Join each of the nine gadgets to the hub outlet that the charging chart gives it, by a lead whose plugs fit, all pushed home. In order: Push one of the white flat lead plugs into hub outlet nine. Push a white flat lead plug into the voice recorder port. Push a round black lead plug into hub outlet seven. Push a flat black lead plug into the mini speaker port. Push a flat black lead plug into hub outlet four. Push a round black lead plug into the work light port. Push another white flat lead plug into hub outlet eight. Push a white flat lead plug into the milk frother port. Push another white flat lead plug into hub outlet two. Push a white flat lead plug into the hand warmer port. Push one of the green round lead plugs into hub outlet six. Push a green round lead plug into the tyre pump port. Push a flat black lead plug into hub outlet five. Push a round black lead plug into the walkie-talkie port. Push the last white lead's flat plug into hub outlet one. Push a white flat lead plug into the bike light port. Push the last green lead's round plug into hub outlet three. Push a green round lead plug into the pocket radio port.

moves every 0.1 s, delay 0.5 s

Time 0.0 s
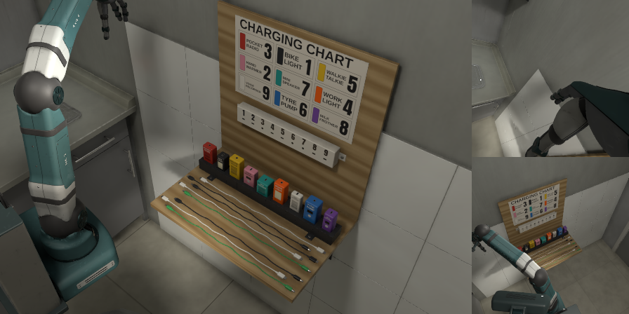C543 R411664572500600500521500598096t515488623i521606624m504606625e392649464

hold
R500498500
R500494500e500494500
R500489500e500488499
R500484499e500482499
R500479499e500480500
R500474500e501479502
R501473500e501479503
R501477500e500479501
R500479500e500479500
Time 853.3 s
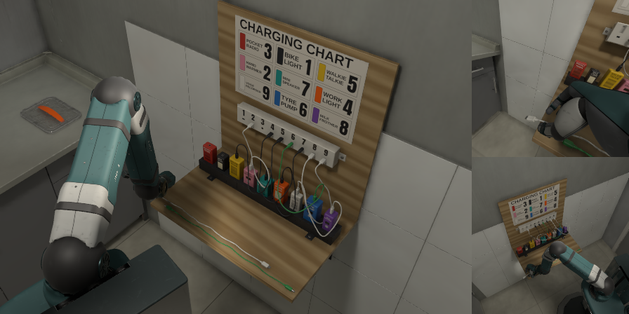C543 R436779513465590526562501579012t515528624i515565626m506543574e437646453

hold
hold
hold
hold
hold
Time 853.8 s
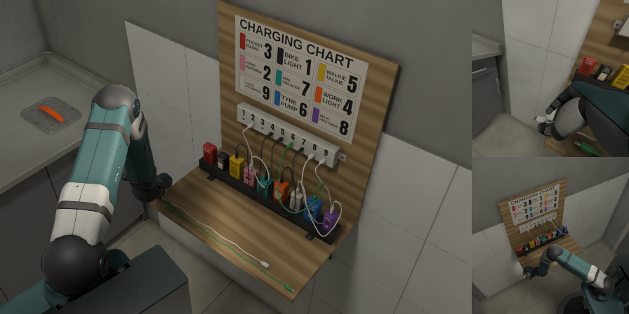C543 R433784516464589527561501579012t515528624i515565626m506543574e435653456

R498506500502502502500
R497511500503503503500
R498509500502502503500
R500502500501501501500
hold
R500500500
Rt500505500i500494500
hold
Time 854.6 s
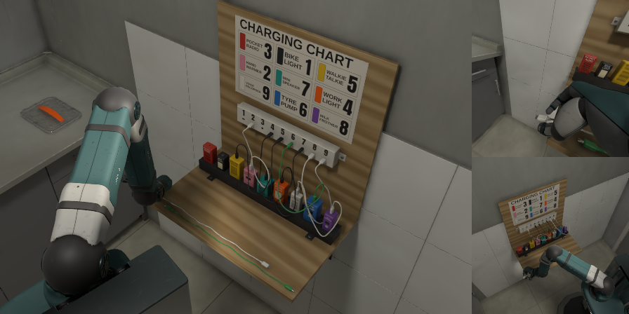C543 R432787516462588530563501578012t515528624i515565626m506543574e434656457

Rt500505500i501494500
Rt500504500i501493500
Rt500504500i501494500
Rt500501500i500497499
Rt501505498i501494497m500500499
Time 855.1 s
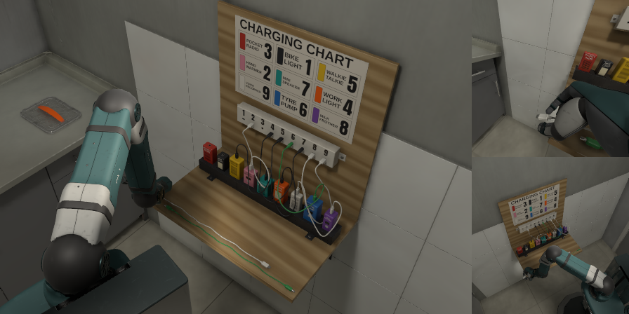C543 R432787516462587531564500577010t515529624i515564626m506543574e434657458

Rt501510497i502491496m500500497
Rt501511496i502490496
Rt501511497m500500497
Rm500500497
Rm500500497
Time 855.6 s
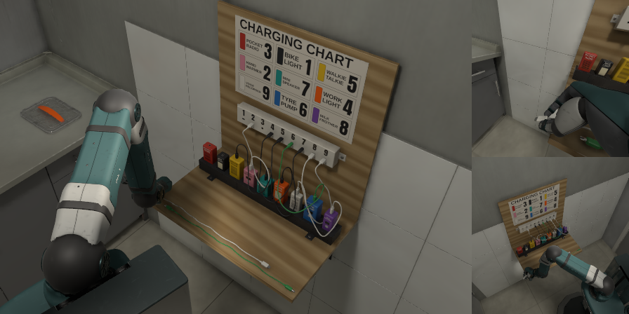C543 R432787516462587531564500577003t515533625i516557626m506543574e434657458

Rm500500497
hold
Rm500500497
hold
Rm500500497
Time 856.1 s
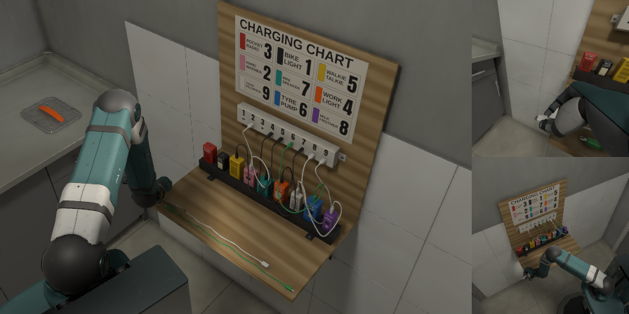C543 R432787516462587531564500577001t515534624i517556625m506544569e434657458

hold
Rm500501498
hold
R500499500t501512496i501490496m500501498
R500495500i501489496
R500490500
R499482500
R500474500499500500500
R502463498497501500500
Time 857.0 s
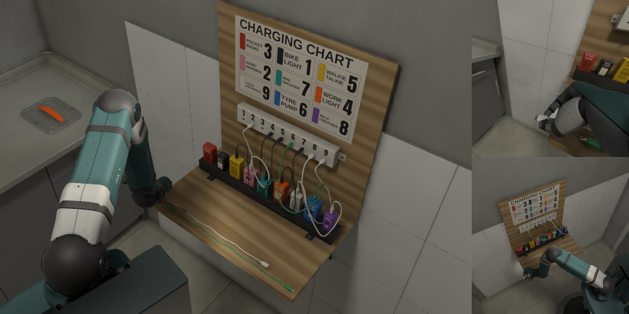C543 R432787516462587531564500577002t515534624i517556625m507545564e434657458

R506454495495501501500
R509446492493502501500
R511442490492503501500
R512439490491503501500
R513439489490503501500
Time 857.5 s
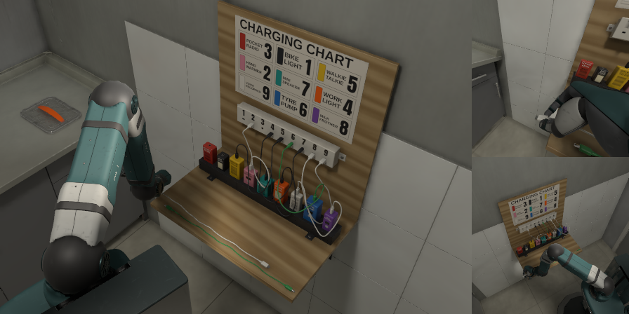C543 R432778516462587530564501577002t515534624i516557625m507545562e434650455

R513439489490503501500
R513439489491503501500
R514439489491503501500
R515439488492504502500
R517439488492504502500
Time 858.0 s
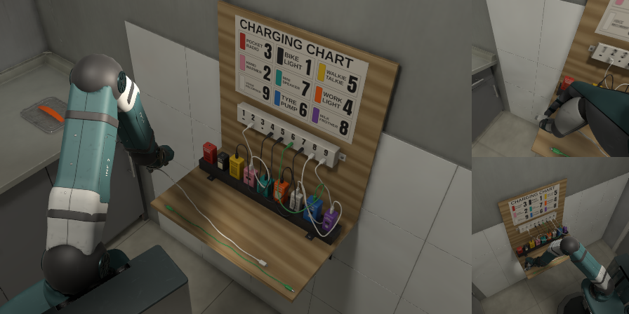C543 R438749511461590521567512573002t515535624i516557625m507545562e435624438

R518440487493504501500
R518440487493504501500
R518441487493504502500
R519440487493505502500
R519441487494505502500
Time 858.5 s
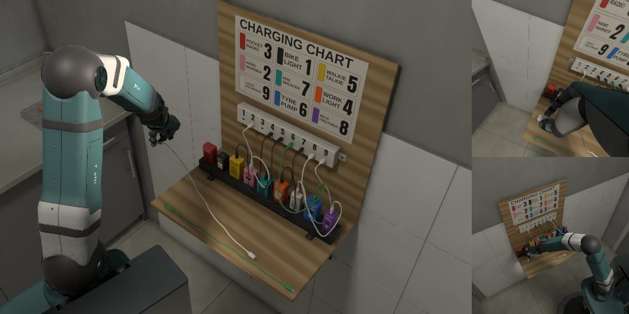C543 R445717504459591510571525566002t515535624i516557625m507545562e434607414

R519440487494505502500
R518440487493504502500
R518441486493504502500
R515444485494504502500
R501455483495501502500
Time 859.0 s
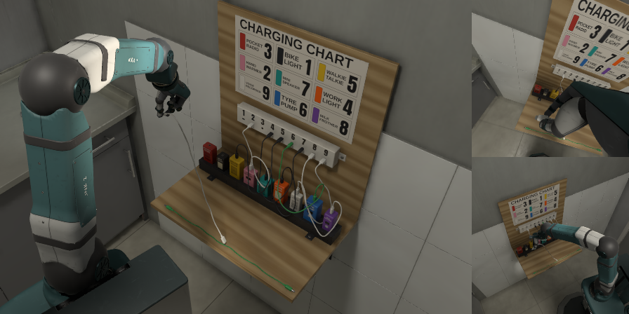C543 R454685497457590503576534556002t515535624i516557625m507545562e432600397

R485469480496498501500
R474484481498496501500
R470495483499494500500
R468502484499493500500
R468509484499493500500
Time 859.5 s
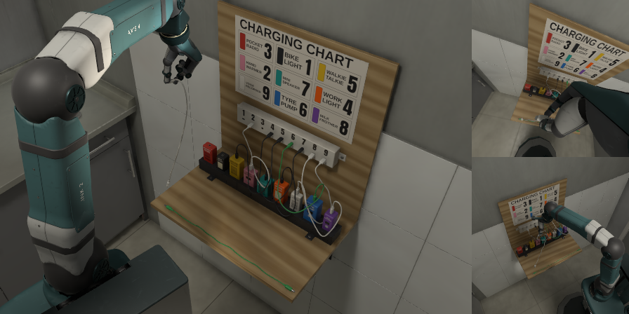C543 R462655489454589498578542546002t515535624i516557625m507545562e431599391

R474525488500495500500
R483542492500496500500
R491552497
R497557500
R500558501
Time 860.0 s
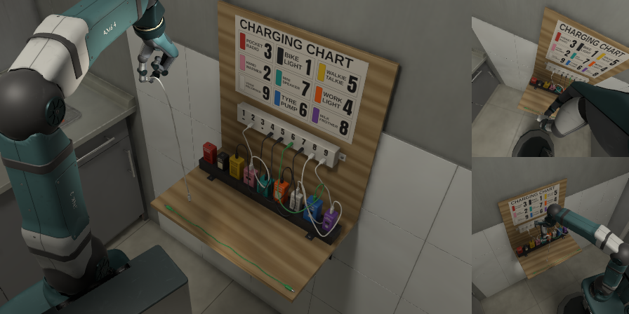C543 R448650479454588491573543552002t515535624i516557625m507545562e427598382

R501558501
R501558501
R502558500
R502557500
R505556498501501500500
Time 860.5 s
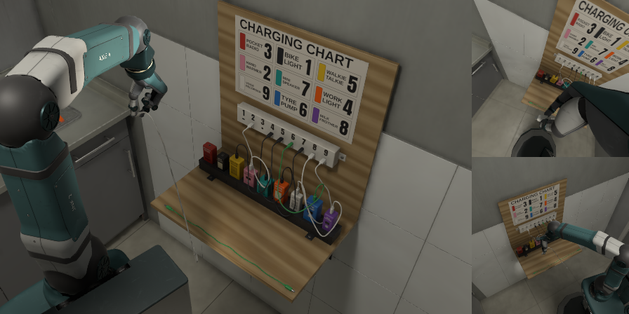C543 R442675476454588488570544556002t515535624i516557625m507545562e426598378

R516550490502502499500
R530541481503504497500
R542525471504505496500
R550511465505506495500
R554505462504507494500
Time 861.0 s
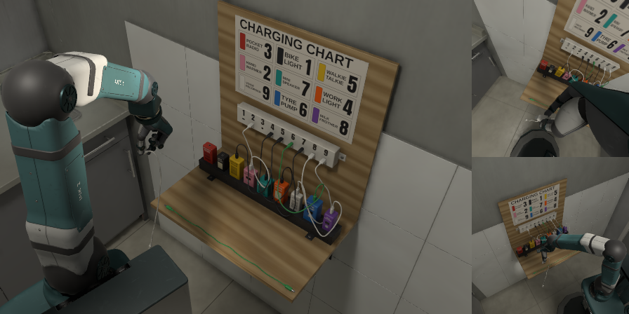C543 R442706476454588488570544556002t515535624i516557625m507545562e429599390

R555505462503508493500
R556505462503508493500
R556504461502508492500
R556504460501508492500
R557505460500508491500
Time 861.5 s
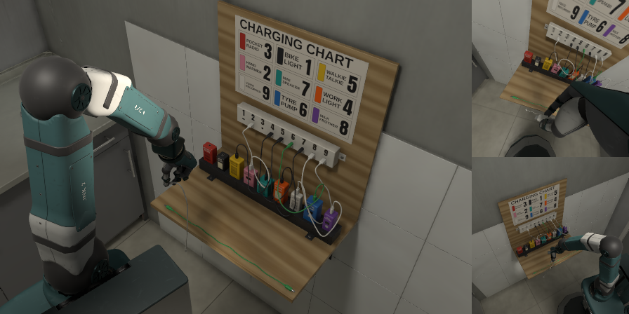C543 R460721464459591497578536552002t515535624i516557625m507545562e433600394

R557505461500507491500
R555504461499507491500
R545503466498505493500
R533502474498503494500
R519501485499502496500
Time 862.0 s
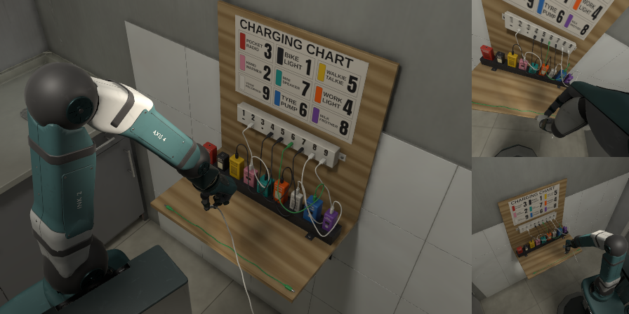C543 R487724446472596506588524541002t515535624i516557625m507545562e437599389

R509500493
hold
hold
hold
hold
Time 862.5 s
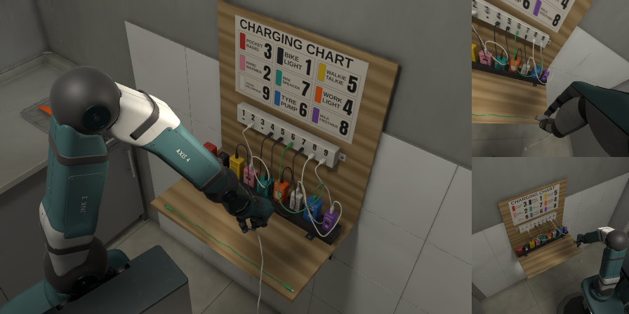C543 R509726431484598507594513532002t515535624i516557625m507545562e445601388

hold
B502500500
B509500500
B519500499
B529500499
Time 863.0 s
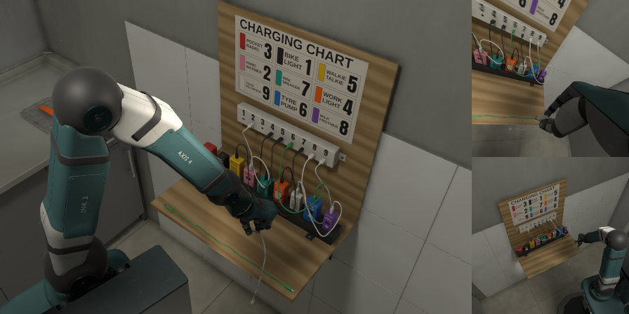C543 R510726430485599507594513532002t515535624i516557625m507545562e446601388

B538500499
B546500499
B554500499
B560500499
B565500498
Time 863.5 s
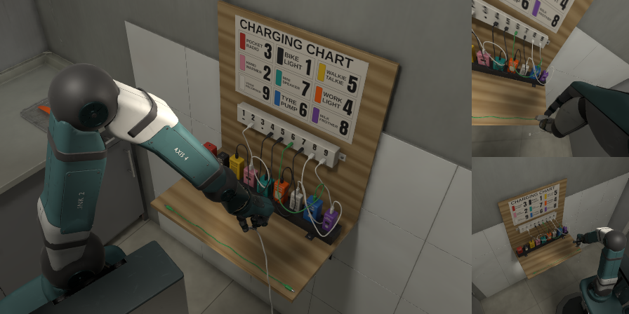C543 R507726434484599507594513532002t515535624i516557625m507545562e444601391

B568500498
B570500497
B570500497
B569500497
B566500498
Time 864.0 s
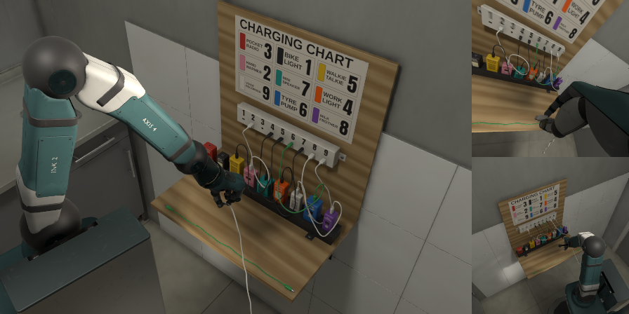C543 R490726455485599507594513531002t515535624i516557625m507545562e428601411

B562500498
B556500498
B550500498
B542500499
B533500499
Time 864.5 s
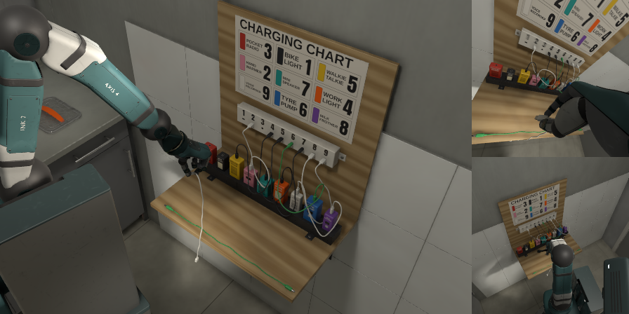C543 R468726483485599507594513530002t515535624i516557625m507545562e406601440

B524500499
B514500500
B506500498
B506500490
B514500476
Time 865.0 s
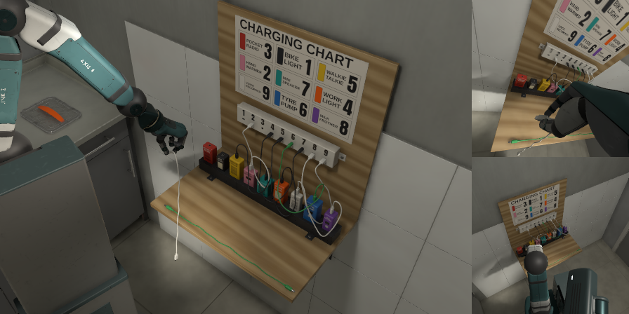C543 R452726505485599507595513530002t515535624i516557625m507545562e388601463

R499500501 B524499461
B533498448
B539498439
B543497433
B546497427
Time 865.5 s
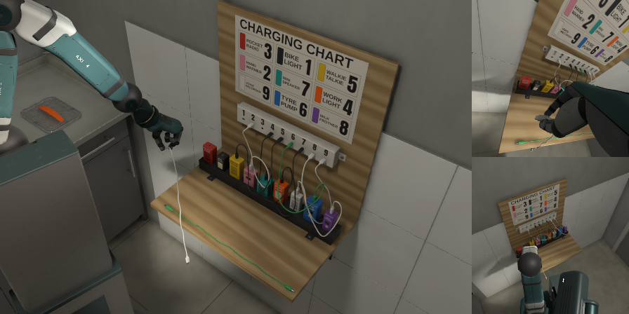C543 R450726507485599507595513528002t515535624i516557625m507545562e384601469

R500500500 B547497426
B546497427
R501500499 B543497431
B539497439
B533498449
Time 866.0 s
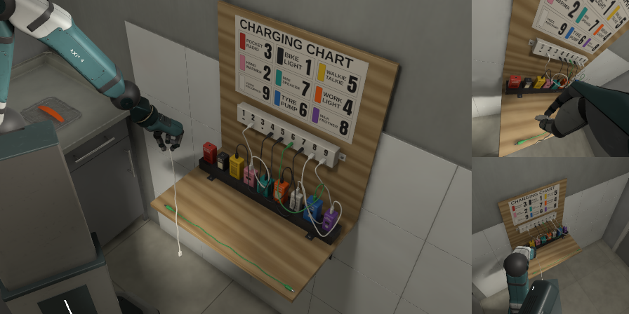C543 R451726506487599510599513507002t515535624i516557625m507545562e379601481

B525499462
R500500499 B516499476
R500500499 B507499489
B502499497
B501499498
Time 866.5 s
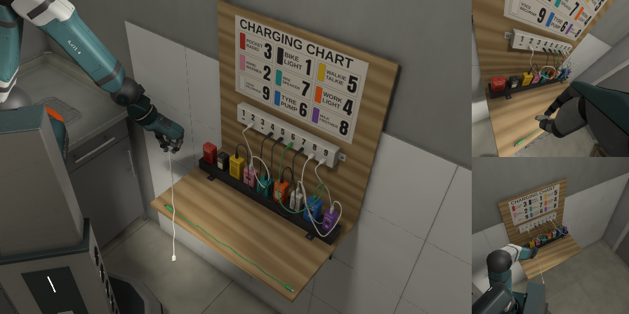C543 R452726504490599513597513482002t515535624i516557625m507545562e376601498

B502499496
B503499494
B504499493
Rt502512496 B505499492
B505499491
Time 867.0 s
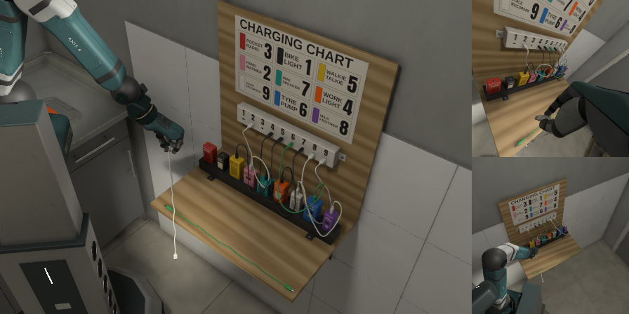C543 R453726504491599514596513476002t515535624i516557625m507545562e376601504

B506499490
B507499489
B508499488
B509499487
B510499487
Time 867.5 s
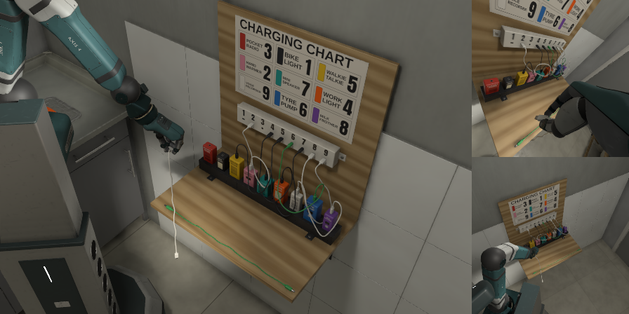C543 R453726504491599514596513473002t516535624i516557625m507545562e376601506

B510499486
B510499486
B510499485
B510499484
B511499483
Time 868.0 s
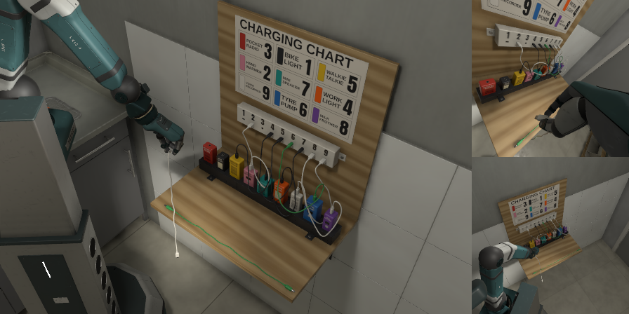C543 R453726503492599515594513469002t516535624i516557625m507545562e377601508

B511499483
B511499484
B511499484
B511499484
B510499485
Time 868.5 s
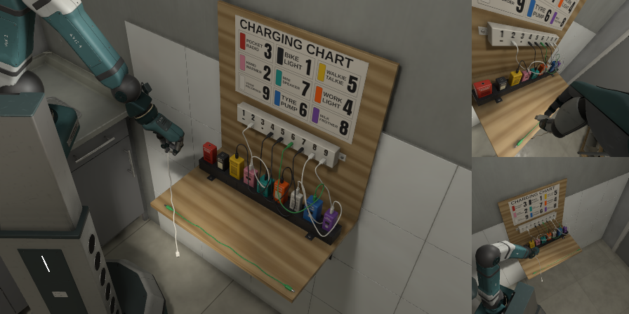C543 R453726503493599515592513463002t516535624i516557625m507545562e377601513

B510499485
B509499485
B509499486
B508499487
Rt500512496 B508499488
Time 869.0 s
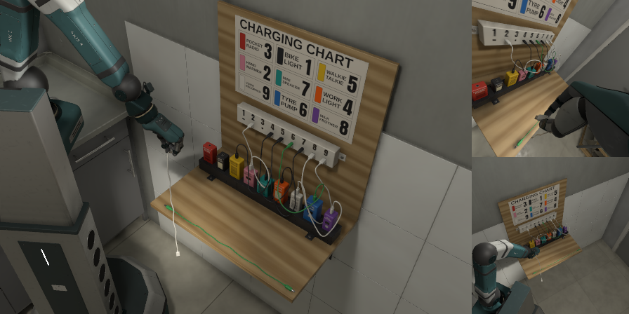C543 R453726503494599515590513457002t516535624i516557625m507545562e378601517

B507499488
B507499489
B506499491
B505499492
B504499493
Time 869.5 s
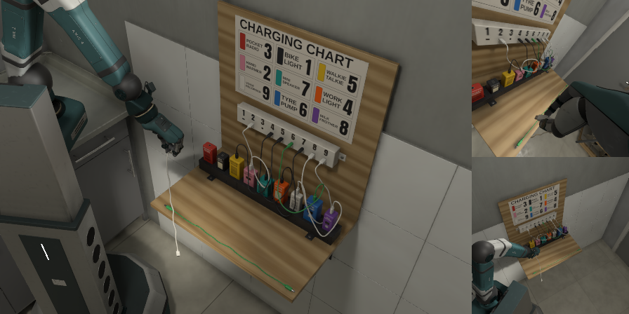C543 R453726502494599516587513453002t516535624i516557625m507545562e379601521

B503499494
B502499496
B501499497
hold
hold
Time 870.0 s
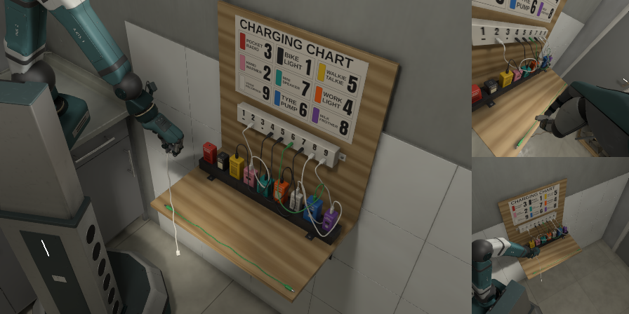C543 R454726502495599516586513450002t515535624i516557625m507545562e380601523

B500500500
hold
hold
hold
hold
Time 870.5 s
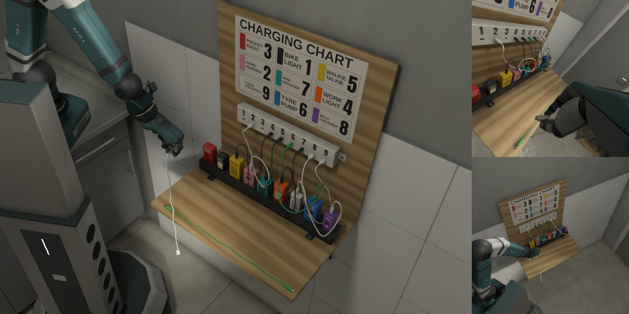C543 R454726502495599516585513449002t515535624i516557625m507545562e380601524

hold
hold
hold
hold
hold
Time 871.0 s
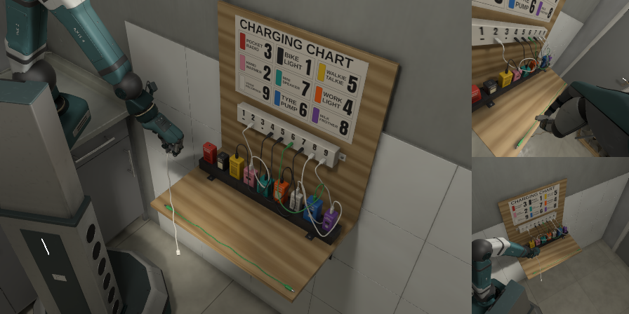C543 R454726502495599516585513449002t515535624i516557625m507545562e380601524

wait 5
Rt502512496
B500500498
B500500493
B500500491
B500500493
hold
hold
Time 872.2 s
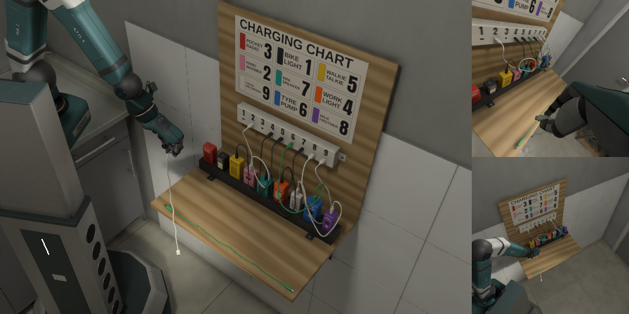C543 R454726502495599516585513449002t515535624i516557625m507545562e380601524

hold
hold
hold
hold
hold
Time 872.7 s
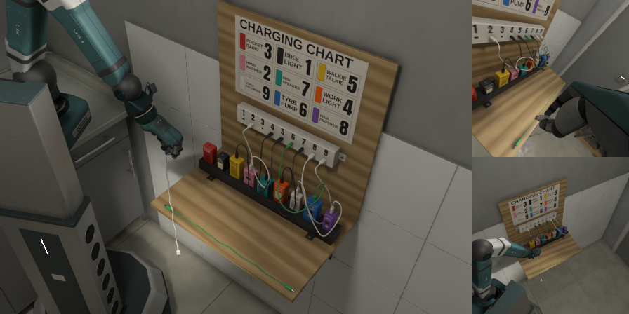C543 R453726500495599516584513447002t515535624i516557625m507545562e380601524

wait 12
B499500498
B498500495
B497500491
B497500487
B496500485
B495500484
B494500483
B494500483
B495500483
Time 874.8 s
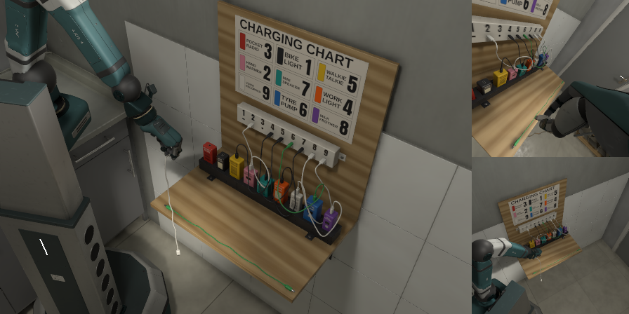C543 R453726498495599516583513446002t515535624i516557625m507545562e380601523

B496500485
B496500487
B496500490
B497500492
B499500495
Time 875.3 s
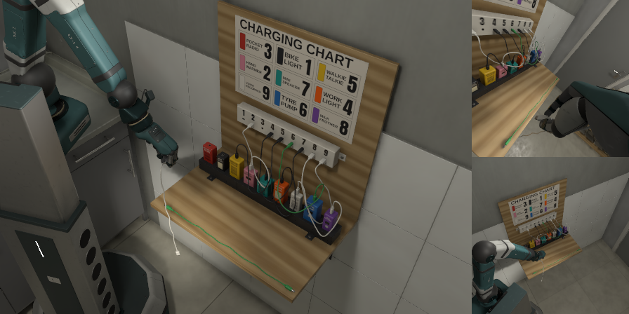C543 R451726490496599516580513442002t515535624i516557625m507545562e380601519

hold
hold
hold
hold
hold
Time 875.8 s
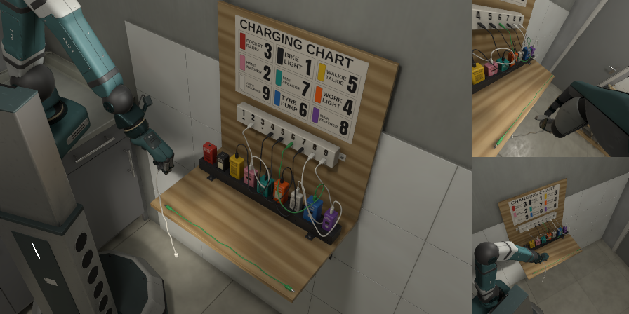C543 R449726484497599517578513438002t515535624i516557625m507545562e379601515

hold
hold
hold
hold
hold
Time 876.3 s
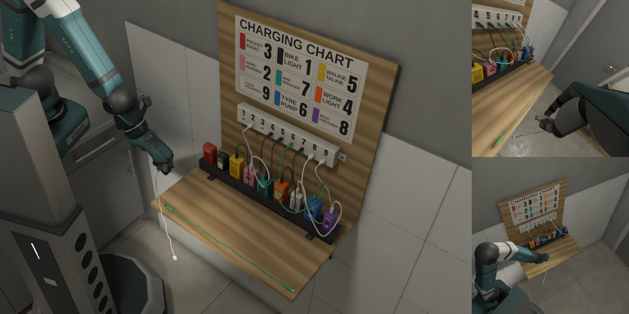C543 R449726484497599517577513438002t515535624i516557625m507545562e379601515

hold
hold
hold
hold
hold
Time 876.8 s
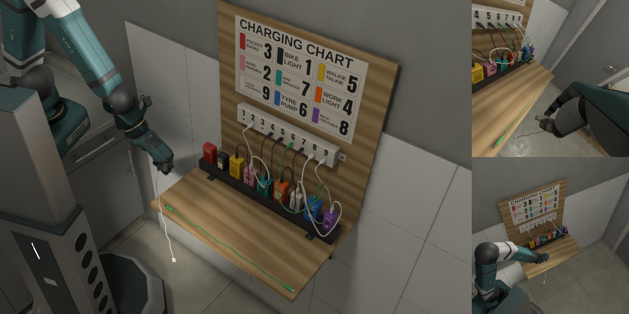C543 R449726484497599517577513438002t515535624i516557625m507545562e379601515

hold
hold
hold
hold
hold
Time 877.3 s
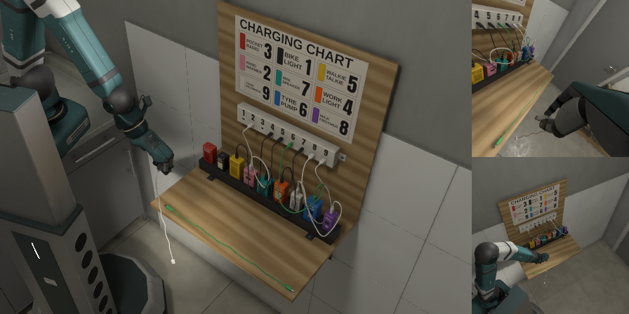C543 R449726484497599516577513438002t515535624i516557625m507545562e379601515

hold
hold
hold
hold
hold
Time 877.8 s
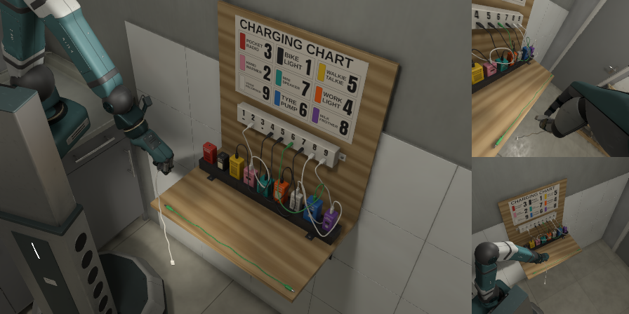C543 R449726484497599517577513438002t515535624i516557625m507545562e379601515

hold
hold
hold
hold
hold
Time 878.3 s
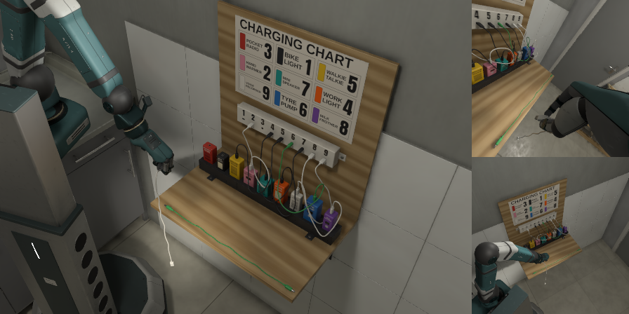C543 R449726484497599517577513438002t515535624i516557625m507545562e379601515

hold
hold
hold
hold
hold
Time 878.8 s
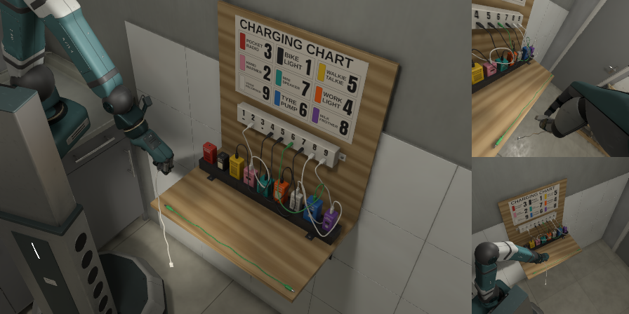C543 R449726484497599517577513438002t515535624i516557625m507545562e379601515

hold
hold
hold
hold
hold
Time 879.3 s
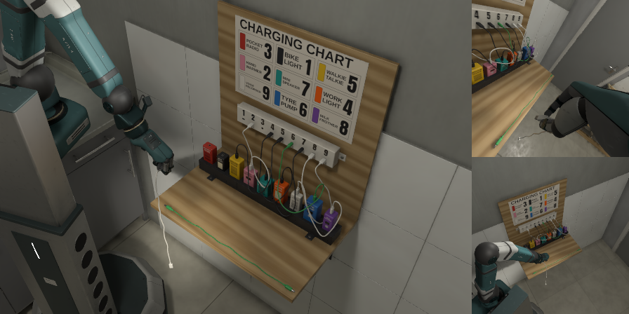C543 R449726484497599517577513438002t515535624i516557625m507545562e379601515

hold
hold
hold
hold
hold
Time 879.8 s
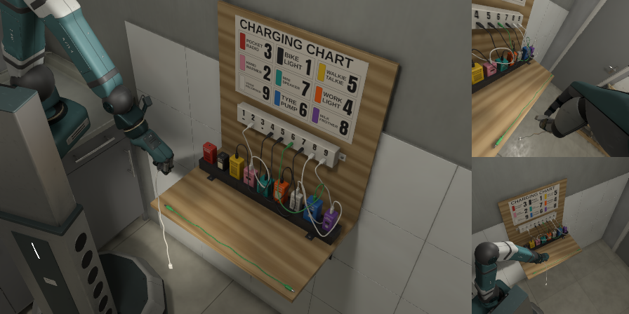C543 R449726484497599517577513438002t515535624i516557625m507545562e379601515

B500500501
B502500507
B506500522
B510500541
R500500502 B514501559
R500500502 B515502571
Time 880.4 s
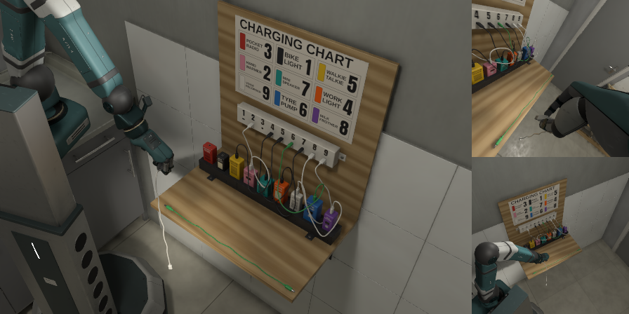C543 R449726484497599517577513438002t515535624i516557625m507545562e379601515

B516502570
B516502563
B515501553
B511501539
B507501521
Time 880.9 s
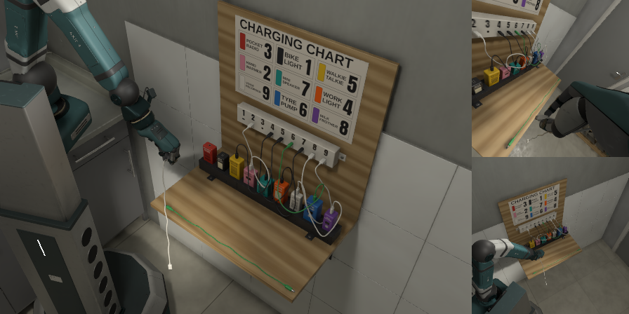C543 R453726498496599516583513446002t515535624i516557625m507545562e380601522

R500500498
B497501490
B494502479
hold
hold
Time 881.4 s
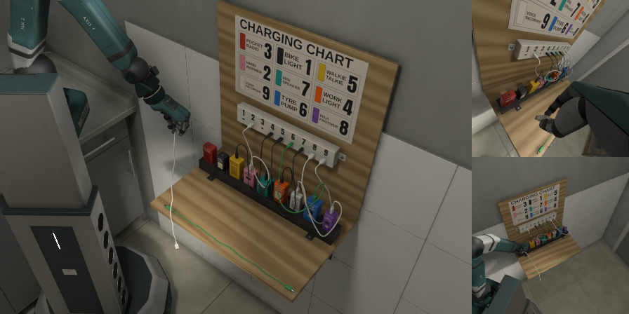C543 R456726527492599515593513465002t515535624i516557625m507545562e380601535

hold
hold
hold
hold
hold
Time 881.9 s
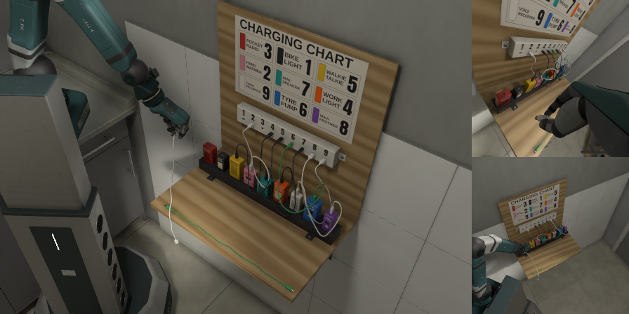C543 R456726522493599515592513462002t515535624i516557625m507545562e380601533

hold
hold
hold
B500500500
hold
